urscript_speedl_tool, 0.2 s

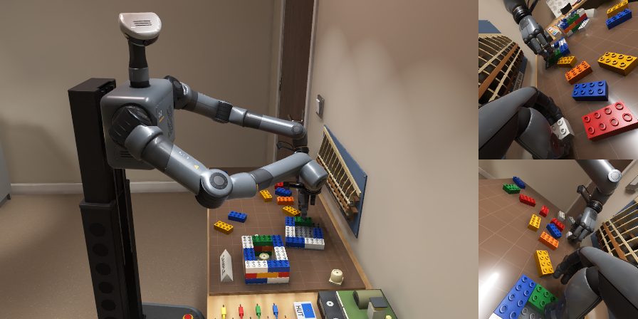R 246 756 1277, 1 100 0, 11 0 99, 43, tips 17 17 124, 26 76 125, 6 77 125, -13 40 65. L 276 794 1550, 1 100 0, -20 1 98, 28, tips 17 -24 123, 26 -69 124, 6 -69 124, -13 -41 58. Base. Camera 825, 1 40 92, 100 -2 0

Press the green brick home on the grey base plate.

speedl(in_tool([-0.009, 0.067, 0.014, 0.00, 0.00, 0.00]), a=5) # right
rq_move(141) # right
set_thumb([0.000, 0.000, 0.000]) # right
set_index([0.000, 0.000, 0.000]) # right
set_middle([0.000, 0.000, 0.000]) # right
set_ring([0.001, -0.001, 0.007]) # right
speedl(in_tool([0.000, 0.000, 0.000, 0.00, 0.00, 0.00]), a=5) # left
rq_move(220) # left
set_thumb([0.000, 0.000, 0.000]) # left
set_index([0.000, 0.000, 0.000]) # left
set_middle([0.000, 0.000, 0.000]) # left
set_ring([0.000, 0.000, 0.000]) # left
set_base([0.000, 0.000, 0.00])
